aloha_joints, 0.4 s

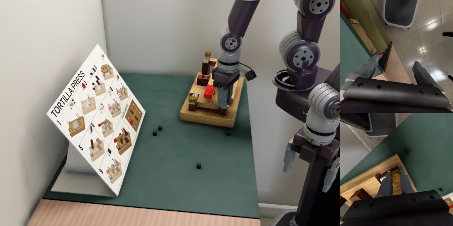R joints 50 -4 33 133 0 18 31, 196 -352 950, 0 0 -100, 99 15 0, 24. L joints -31 9 34 103 0 33 31, 350 15 954, 0 0 -100, 0 100 0, 94. Torso joints 716. Base. Camera 1078 224 1602, -60 -57 -56, -68 73 -1
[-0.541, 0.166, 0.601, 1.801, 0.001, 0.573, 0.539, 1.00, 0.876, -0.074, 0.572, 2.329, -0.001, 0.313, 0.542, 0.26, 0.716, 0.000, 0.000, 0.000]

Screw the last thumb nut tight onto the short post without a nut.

[-0.541, 0.166, 0.600, 1.801, 0.001, 0.574, 0.540, 1.00, 0.876, -0.071, 0.574, 2.327, 0.003, 0.313, 1.495, 0.00, 0.716, 0.000, 0.000, 0.000]
